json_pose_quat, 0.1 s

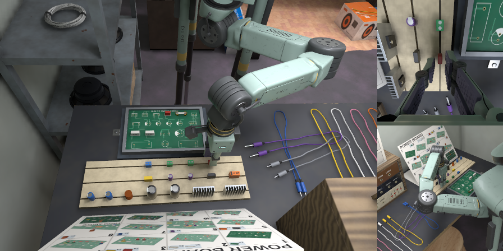R 674 55 51, 0 0 -100, -97 -25 0, 18. Base. Camera 1051 11 694, -59 -5 -81, -18 98 6
{"arm": {"position": [0.674, 0.055, 0.051], "rotation": [0.001, 0.791, -0.611, -0.001], "gripper": 0.018}, "base": [0.000, 0.000, 0.000]}

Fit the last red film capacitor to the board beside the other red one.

{"arm": {"position": [0.674, 0.055, 0.049], "rotation": [0.000, 0.791, -0.611, -0.001]}}
